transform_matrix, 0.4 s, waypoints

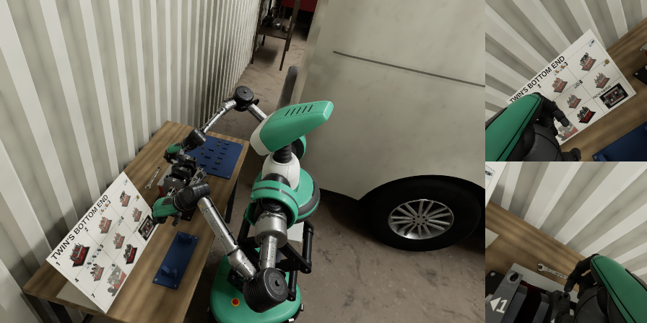R 514 -36 186, 0 0 -100, 99 -17 0, 4, tips 18 33 107, 19 58 108, 7 45 62, -10 43 56, -22 42 51. L 380 340 282, 0 1 -100, -100 1 0, 22, tips 15 -21 124, 15 -73 125, 6 -43 74, -10 -40 66, -21 -39 60. Base. Camera 96 935 1112, 9 -77 -63, -96 -23 14
right matrix: 0.170 0.985 -0.001 0.514 0.985 -0.170 -0.001 -0.036 -0.001 0.000 -1.000 0.186; gripper: 0.004; thumb: 0.018 0.033 0.107; index: 0.019 0.058 0.108; middle: 0.007 0.045 0.062; ring: -0.010 0.043 0.056; little: -0.022 0.042 0.051
left matrix: -0.012 -1.000 -0.004 0.380 -1.000 0.012 0.007 0.340 -0.007 0.005 -1.000 0.282; gripper: 0.022; thumb: 0.015 -0.021 0.124; index: 0.015 -0.073 0.125; middle: 0.006 -0.043 0.074; ring: -0.010 -0.040 0.066; little: -0.021 -0.039 0.060
base: 0.000 0.000 0.000

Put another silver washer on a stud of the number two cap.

right matrix: 0.170 0.985 0.000 0.514 0.985 -0.170 0.000 -0.036 0.000 0.000 -1.000 0.176; gripper: 0.000; thumb: 0.018 0.038 0.104; index: 0.020 0.054 0.106; little: -0.021 0.042 0.050
left matrix: -0.012 -1.000 -0.005 0.380 -1.000 0.012 0.007 0.340 -0.007 0.005 -1.000 0.282; middle: 0.006 -0.044 0.073
